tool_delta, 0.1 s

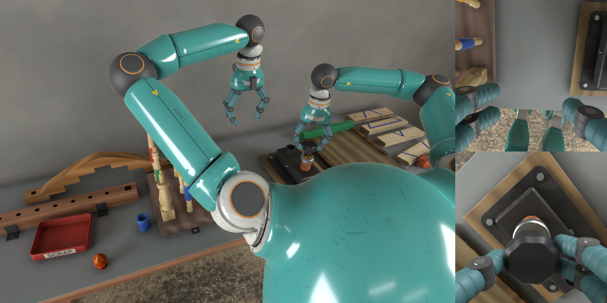R 268 582 795, 0 100 -1, -96 0 29, 39, tips 0 -29 145, 12 27 147, -12 27 147. L 53 445 746, 1 100 1, 94 -1 35, 54, tips 0 36 146, 12 -35 147, -12 -35 147. Base. Camera 742, 0 61 79, 100 0 0

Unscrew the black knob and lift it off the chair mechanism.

R500500496500499510503t500497500i500503500m500502500 L500500499500500500501t500501500i500499500m500499500
